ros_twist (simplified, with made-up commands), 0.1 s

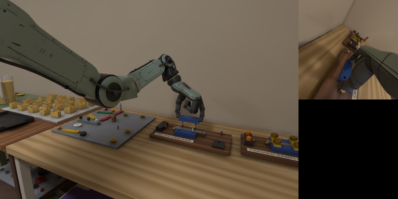R 753 -256 91, 0 0 -100, -1 -100 0, 56, tips 20 6 149, 19 109 150, 8 54 76, -13 52 67. Base. Camera -17 -432 362, 87 43 -24, 44 -90 0

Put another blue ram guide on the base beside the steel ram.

twist: {linear: {x: 0.002, y: -0.004, z: -0.018}, angular: {x: 0.00, y: 0.00, z: 0.00}}
gripper: {position: 0.041}
thumb: {thumb_x: 0.000, thumb_y: 0.000, thumb_z: 0.000}
index: {index_x: 0.000, index_y: 0.000, index_z: 0.000}
middle: {middle_x: 0.000, middle_y: 0.000, middle_z: 0.000}
ring: {ring_x: 0.000, ring_y: 0.000, ring_z: 0.000}
cmd_vel: {linear: {x: 0.000, y: 0.000}, angular: {z: 0.00}}
